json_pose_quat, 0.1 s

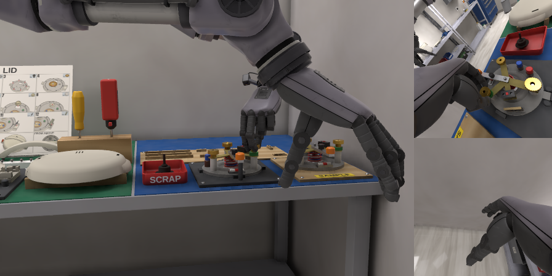R 623 -8 113, 0 0 -100, 100 0 0, 96, tips 15 -12 123, 26 105 124, 5 106 125, -16 106 122, -40 102 103. L 433 449 66, 0 0 -100, 23 97 0, 20, tips 15 -28 124, 22 -64 125, 5 -62 125, -12 -43 56, -28 -40 51. Base. Camera 627 -523 253, -30 94 -17, 95 30 -1
{"right": {"position": [0.623, -0.008, 0.113], "rotation": [0.000, 0.707, 0.707, 0.000], "gripper": 0.096, "thumb": [0.015, -0.012, 0.123], "index": [0.026, 0.105, 0.124], "middle": [0.005, 0.106, 0.125], "ring": [-0.016, 0.106, 0.122], "little": [-0.040, 0.102, 0.103]}, "left": {"position": [0.433, 0.449, 0.066], "rotation": [0.002, 0.116, 0.993, 0.001], "gripper": 0.020, "thumb": [0.015, -0.028, 0.124], "index": [0.022, -0.064, 0.125], "middle": [0.005, -0.062, 0.125], "ring": [-0.012, -0.043, 0.056], "little": [-0.028, -0.040, 0.051]}, "base": [0.000, 0.000, 0.000]}

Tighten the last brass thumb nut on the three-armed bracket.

{"right": {"position": [0.622, -0.008, 0.113]}, "left": {"rotation": [0.002, 0.055, 0.998, 0.001], "gripper": 0.021, "thumb": [0.016, -0.028, 0.124], "middle": [0.005, -0.063, 0.125], "little": [-0.027, -0.039, 0.051]}}
